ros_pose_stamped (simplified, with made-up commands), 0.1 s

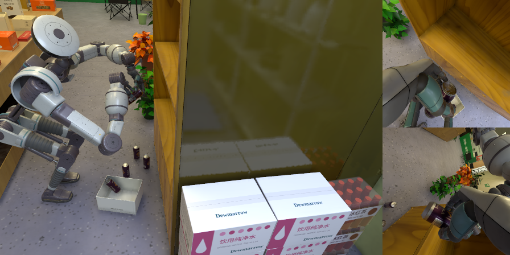R 585 209 738, 57 14 -81, -27 96 -2, 51, tips 21 22 153, 29 92 155, 6 93 154. L 628 224 761, 7 -78 -62, -35 -60 72, 72, tips 21 -12 153, 30 -104 155, 6 -104 154. Base. Camera 804 -1531 1657, 11 82 -56, 99 -8 7
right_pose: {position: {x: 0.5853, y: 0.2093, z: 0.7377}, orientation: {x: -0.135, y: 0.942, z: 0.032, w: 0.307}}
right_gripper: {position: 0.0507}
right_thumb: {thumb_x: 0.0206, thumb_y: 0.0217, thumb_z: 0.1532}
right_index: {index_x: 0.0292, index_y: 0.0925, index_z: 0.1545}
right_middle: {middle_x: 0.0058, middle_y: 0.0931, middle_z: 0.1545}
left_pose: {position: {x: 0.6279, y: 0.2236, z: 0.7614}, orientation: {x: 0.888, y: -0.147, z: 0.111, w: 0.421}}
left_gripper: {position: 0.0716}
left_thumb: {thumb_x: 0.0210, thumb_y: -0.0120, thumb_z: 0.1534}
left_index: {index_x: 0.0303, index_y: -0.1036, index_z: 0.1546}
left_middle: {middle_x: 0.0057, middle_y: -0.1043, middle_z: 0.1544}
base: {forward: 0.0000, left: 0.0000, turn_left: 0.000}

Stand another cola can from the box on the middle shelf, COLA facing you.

right_pose: {position: {x: 0.5849, y: 0.2091, z: 0.7387}, orientation: {x: -0.135, y: 0.942, z: 0.032, w: 0.307}}
right_gripper: {position: 0.0361}
right_thumb: {thumb_x: 0.0215, thumb_y: 0.0527, thumb_z: 0.1462}
right_index: {index_x: 0.0289, index_y: 0.0714, index_z: 0.1495}
right_middle: {middle_x: 0.0058, middle_y: 0.0820, middle_z: 0.1521}
left_pose: {position: {x: 0.6278, y: 0.2237, z: 0.7617}, orientation: {x: 0.888, y: -0.147, z: 0.111, w: 0.421}}
left_gripper: {position: 0.0559}
left_thumb: {thumb_x: 0.0210, thumb_y: -0.0217, thumb_z: 0.1534}
left_index: {index_x: 0.0297, index_y: -0.0949, index_z: 0.1546}
left_middle: {middle_x: 0.0057, middle_y: -0.0956, middle_z: 0.1544}
base: {forward: 0.0000, left: -0.0001, turn_left: 0.000}
